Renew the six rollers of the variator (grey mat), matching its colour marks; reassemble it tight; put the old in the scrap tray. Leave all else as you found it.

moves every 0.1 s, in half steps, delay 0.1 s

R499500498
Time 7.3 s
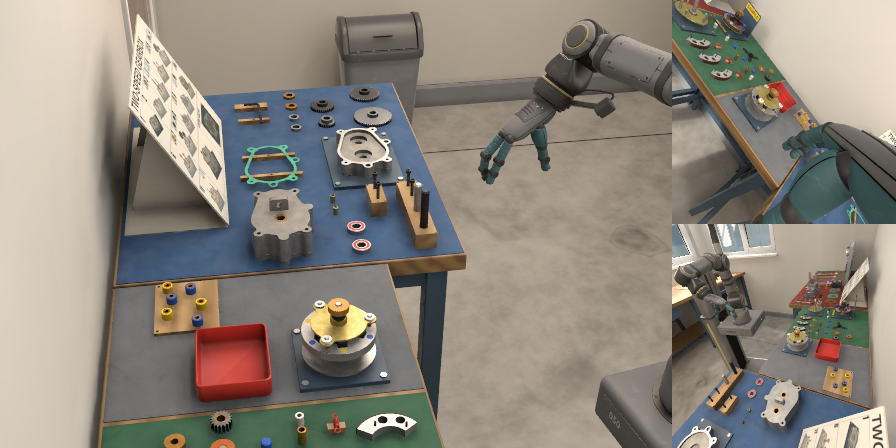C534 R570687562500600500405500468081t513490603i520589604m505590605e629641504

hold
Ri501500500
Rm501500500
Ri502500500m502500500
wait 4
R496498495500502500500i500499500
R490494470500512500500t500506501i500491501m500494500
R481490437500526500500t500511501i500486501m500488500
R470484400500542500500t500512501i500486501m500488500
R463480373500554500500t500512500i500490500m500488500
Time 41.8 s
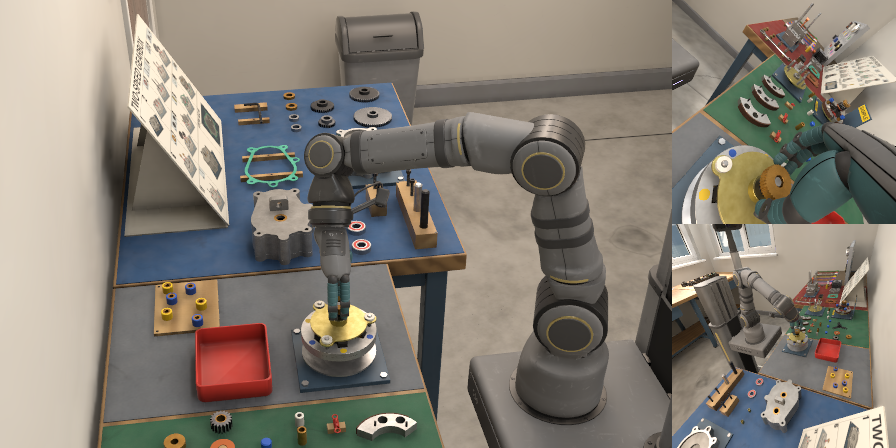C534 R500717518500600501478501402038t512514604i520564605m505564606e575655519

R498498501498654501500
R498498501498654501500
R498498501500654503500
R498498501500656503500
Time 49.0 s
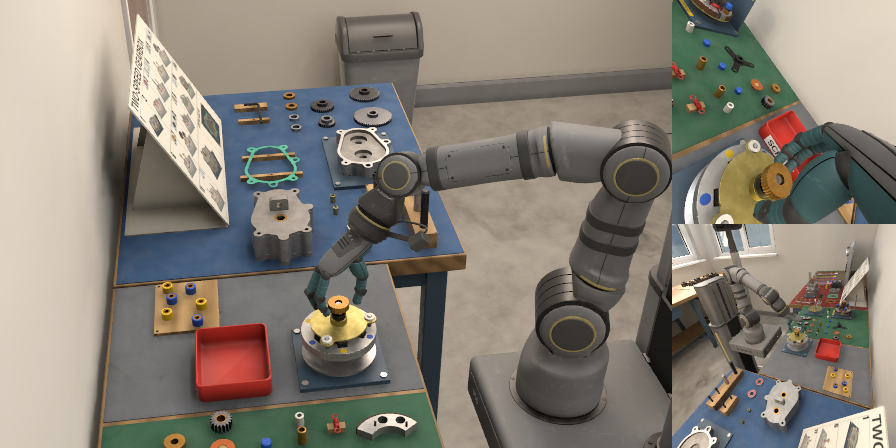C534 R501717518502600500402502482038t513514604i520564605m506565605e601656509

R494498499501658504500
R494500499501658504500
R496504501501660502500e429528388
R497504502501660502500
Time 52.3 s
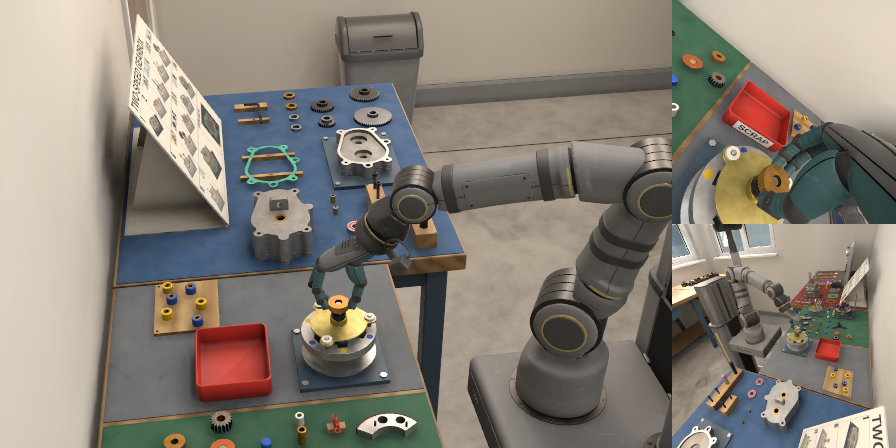C534 R500717518501600500400501507025t514521604i520559605m505558605e602656507

R498498501500344503500t500515496i499490498m500490497
R498498501497344502500t501524492i498485496m499485495
R498496501497344502500t501527490i498484495m499484494
R500496500497344502500t501526490
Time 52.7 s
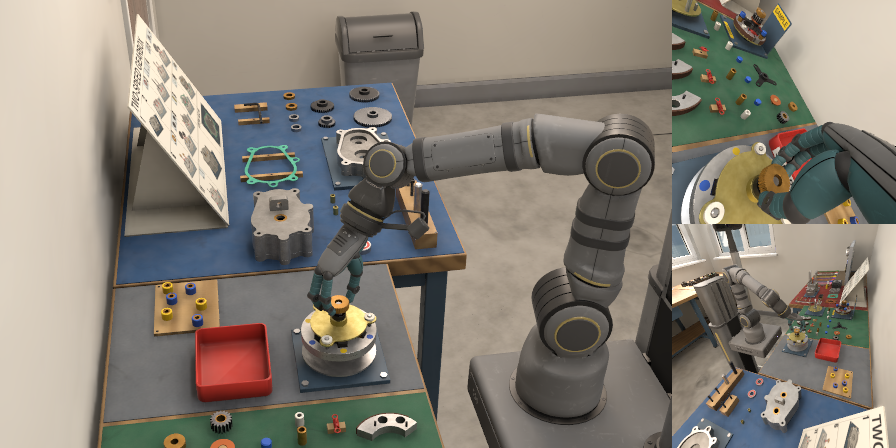C534 R500717518501600501434502425024t514522604i520558605m505558605e585654518

R500496500497344502500t501524491i498486496m500486494
R500496500497342500500t501522492i498488496m501487495
R500496500496344498500t501519493i498489497m501489496
R500496500498352497500t500517495i499491498m500491497
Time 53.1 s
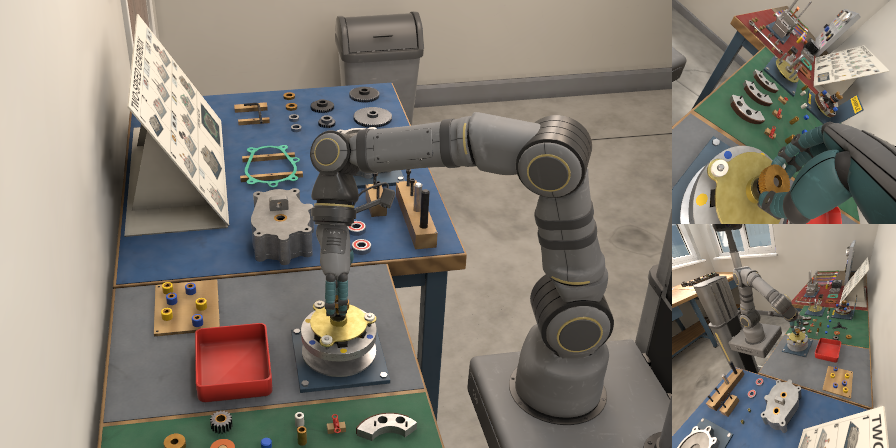C534 R500717518499600501511501401024t513521604i520558605m505558605e564657517

R500496500498390497500t500516496i499492499
Rt501515496
R501496502499470498500t501514496i499493498m500492497
Rt501513497i499494498m501493498
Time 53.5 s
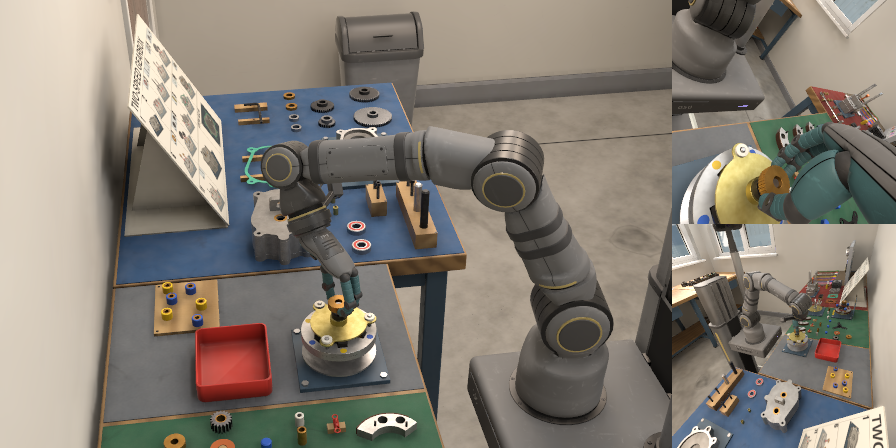C534 R500717518500600500561500420024t512520604i520557605m505557605e556660517

Rt501512497i499495498m501494498
Rt501517495i499493498m500492497
R500492503t502521494i499491498m499489497
R500468503500504500500t502524492i499489497m499488496
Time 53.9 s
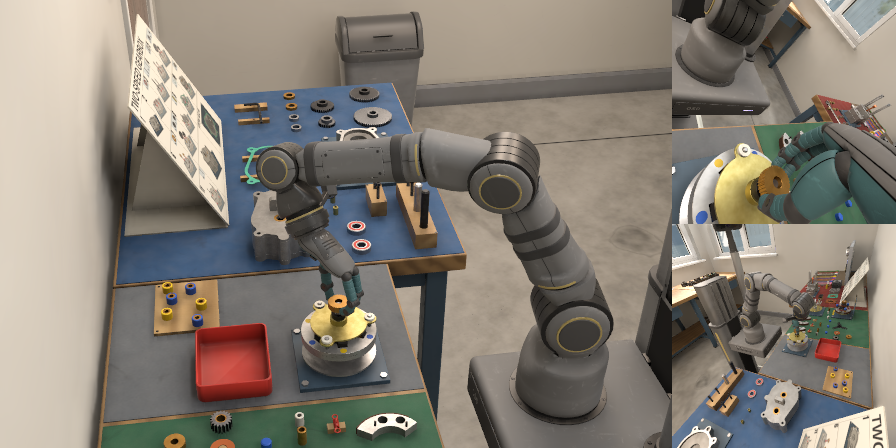C534 R500716518500600500565500424025t512520604i520557605m506558605e556661517

R502446506500510500500t503524492i498488497
R506452515500532500500t503522493i498489497
R512474526498554501500t502520494i498490497m500489496
R516500535500572500500t502518495i499491498m501490497
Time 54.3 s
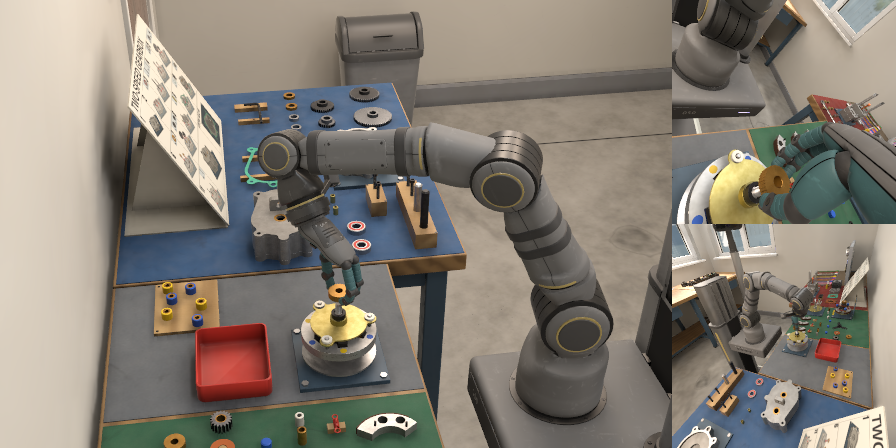C534 R501710519500600500558500418024t512521604i520557605m505557606e558659518

R520514540500582500500t501515496i499493498m501492497
R520522540499586498500t501513497i499494499m500493498
R521524542500586500500t501511498i499495499m500494498
R520524540500586500500t501510498m500495498
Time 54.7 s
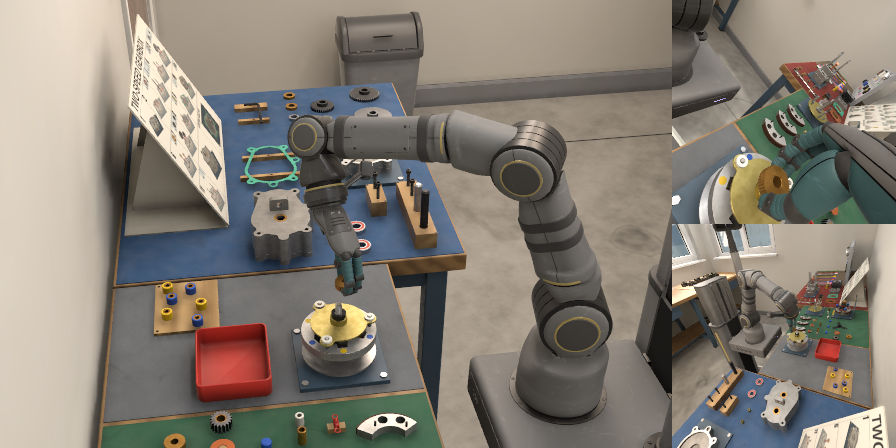C534 R503712525500600500519500402025t512520604i520558605m505558606e567656519

R521524542500586500500t501509498i499496499
R518526541500586500500
R519526543500586500500
R518526541500586500500t501513497i499494498m500493498
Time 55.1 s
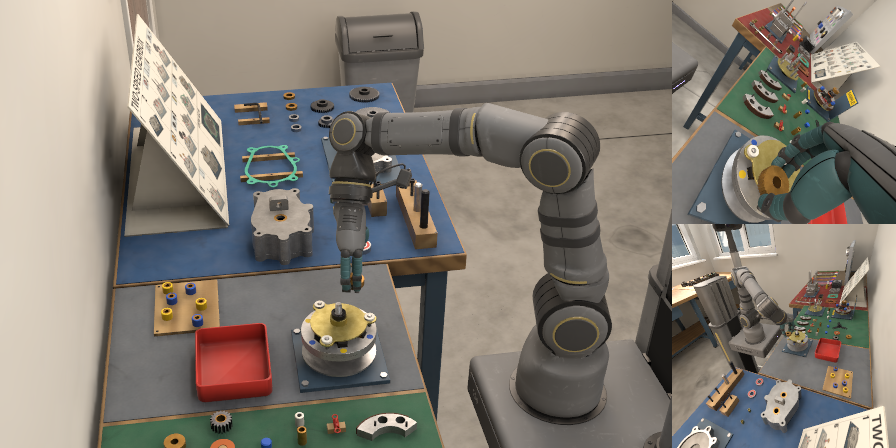C534 R507716532500600500473500404025t513520604i520558605m506558605e578654519

R519524543500586500500t501517496i499492498m500492497
R520524540500586500500t502518495m500491497
R520524540500584500500t502519495i499491498
R520526540500584500500t502518495
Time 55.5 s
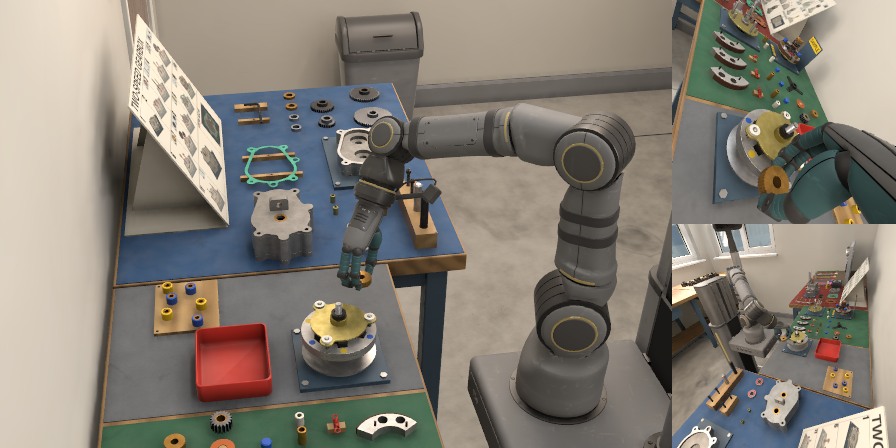C534 R509720537500600500437500422025t513520604i520557605m506558605e586654519

R518526541500584500500t501517495i499492498
R518534541500586500500t501516496m499492497
R517544540500582500500t501515496i499493498
R513566528500562500500t501514496
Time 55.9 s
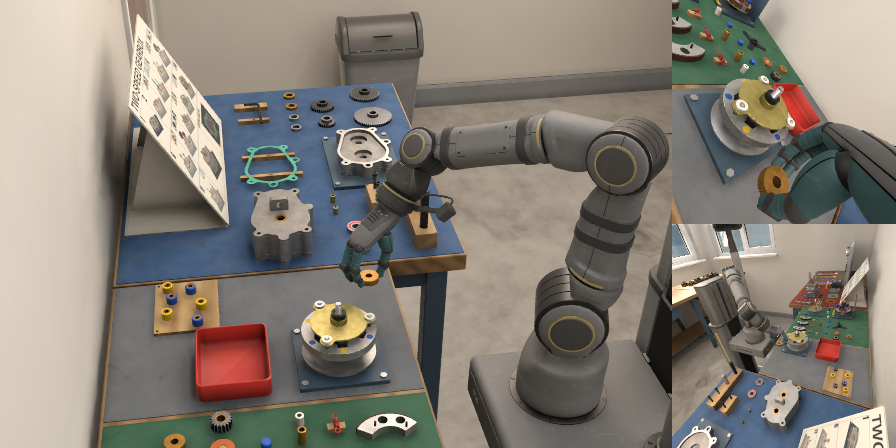C534 R513725544500600499407500463025t513520604i520557605m505558605e598655515

R508584517t501513497m500493498
R503584508
R501572504502506499500t501516495m500492497
R501546502i498493498
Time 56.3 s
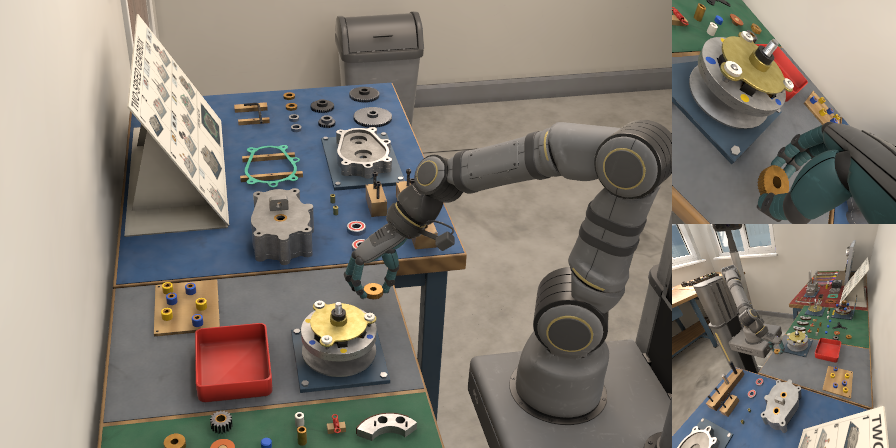C534 R514737547500600499401500483025t513520604i520557605m505557605e596655516

R500524500t502516496
Rt502518495i498491498m500491497
Rt502521493i499490497m500490496
hold
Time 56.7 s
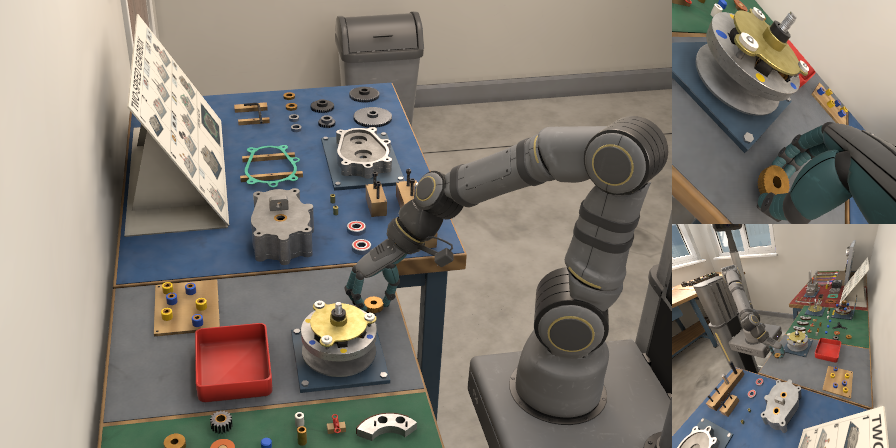C534 R514741547500600500401500484025t513520604i519557605m505557605e595654517

hold
R498500501
Rt501516496i499492498m500492498
Rt500505499i499497499m500497499
Rt500499500i500501500m500501500
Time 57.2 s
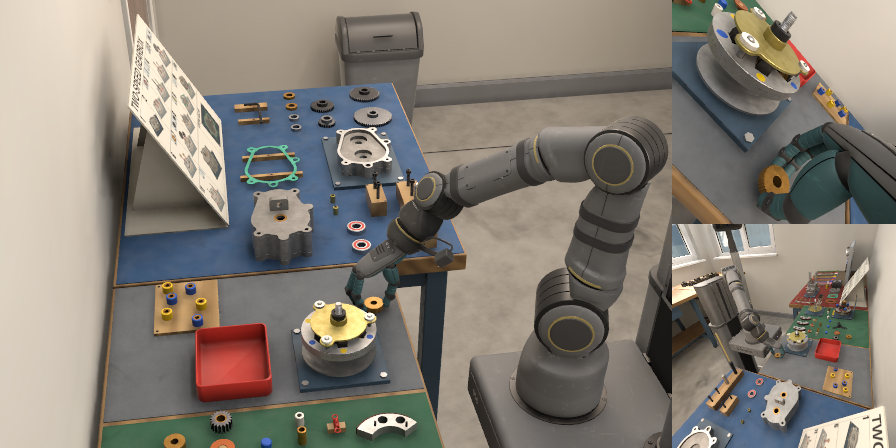C534 R514741547500600500401500484024t513520604i520557605m506557605e595654517

Rt500499500i500501500m500501500
Rt500499500i500502500m500502500
Rt500498500i500503500m500502500
Rt500497500i500504500m500504500
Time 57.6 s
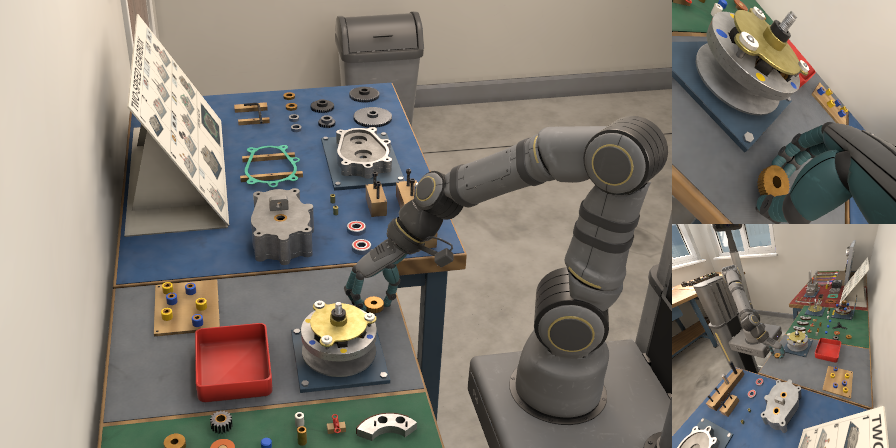C534 R514741547500600500401500484029t513518604i520560605m505559605e595654517

hold
Rm500503500
hold
R497496500
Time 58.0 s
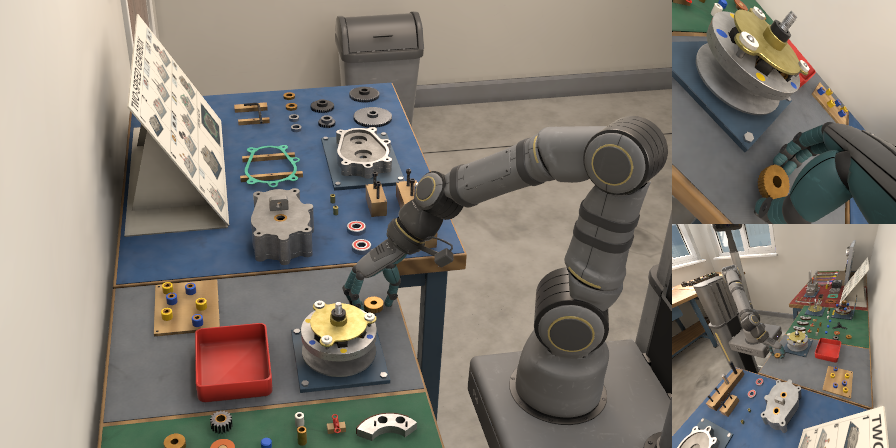C534 R514741547501600500401500484035t513516604i520563605m506563606e595654517

R497470500
R496440495
R485414474
R472400446500502500500
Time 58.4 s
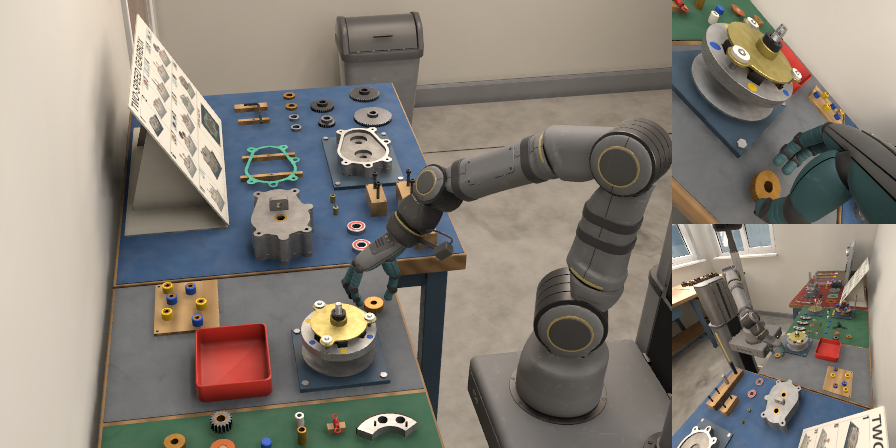C534 R514734546500600500401500484035t513515604i520563605m506564606e598655515

R460398420
R452400406
R449404398
R448410397498502501500
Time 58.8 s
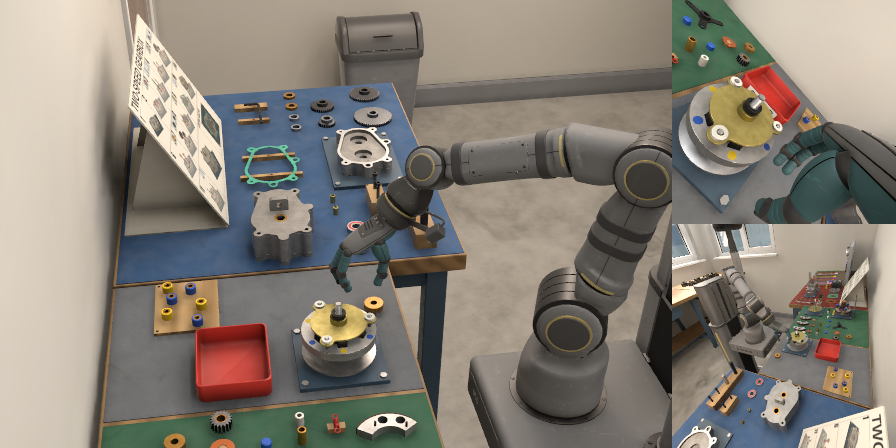C534 R508721535501600500401501484035t513515604i520563605m506564606e603656512

R453442403
R461482417498502501500
R473528443
R485560469
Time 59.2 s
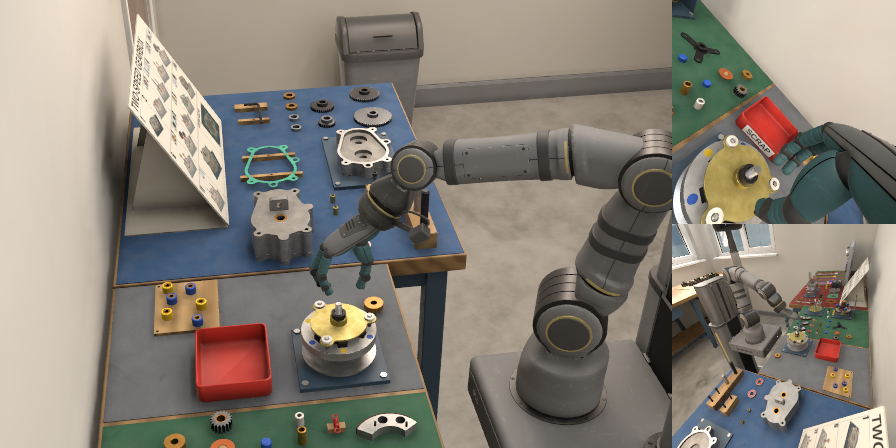C534 R501713520500600500401500486035t513515604i520563605m506564606e602656510

R493568488
R498560497
R497538500
hold
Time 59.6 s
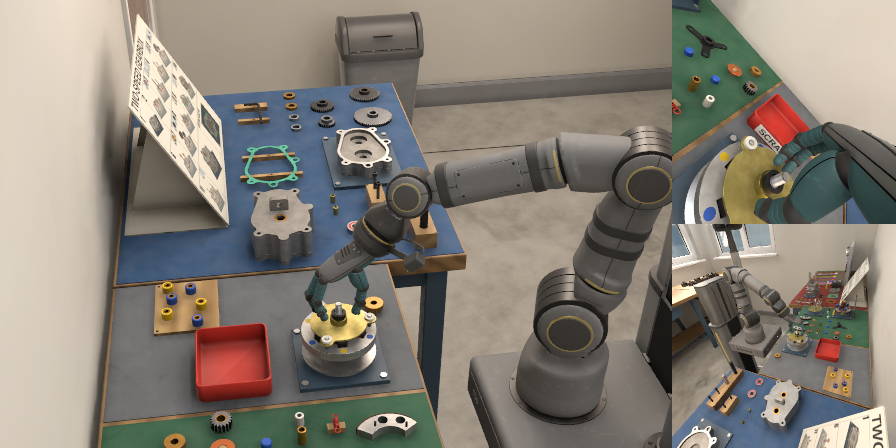C534 R500722518500600500401500486035t513515604i520563605m506564606e600655511

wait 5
R500502500
hold
hold
hold
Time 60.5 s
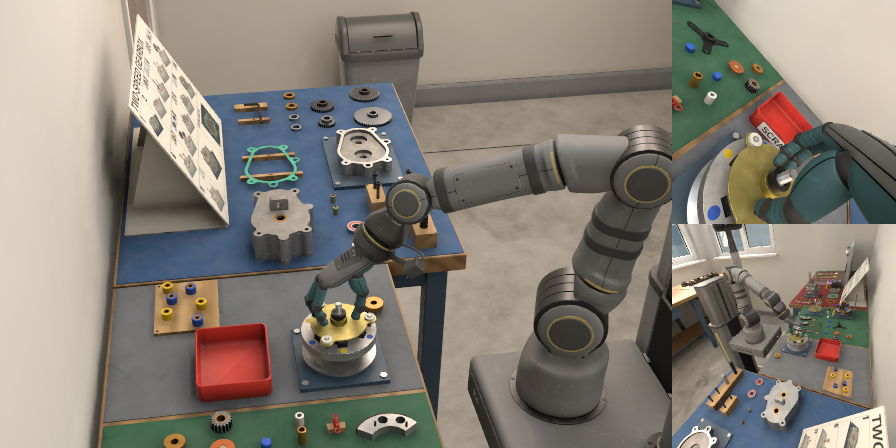C534 R500723518500600500401500486036t513515604i520563605m505564605e600655511

Rt500505500i500496500m500495500
hold
Rt500505500i500496500m500495500
Rt500504500i500496500m500495500
Rt500504500i500496500m500495500
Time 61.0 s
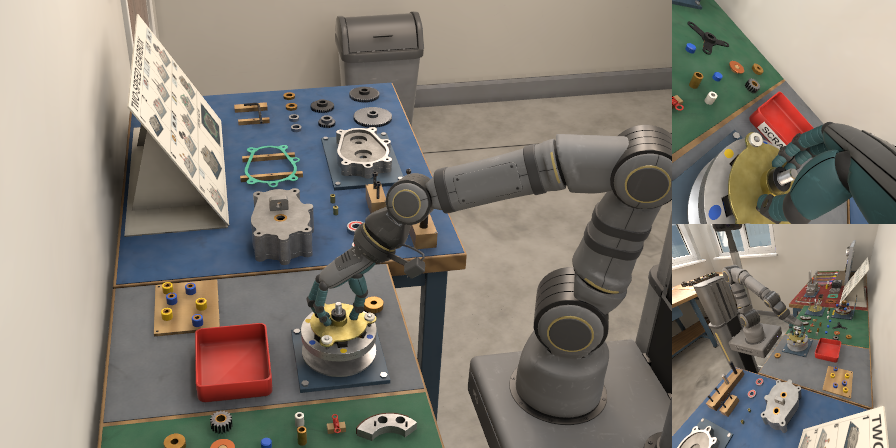C534 R500723518500600500401500486026t513520604i520558605m505558605e600655511

Rt500504500i500496500m500495500
Rt500504500i500501500m500501500
R498502501t500502500i499499500m500498500
Rt500508498i499496499m500495498
Rt501513496i499492498m500492497
R498488501t501515495i499492498m499491497e500500490
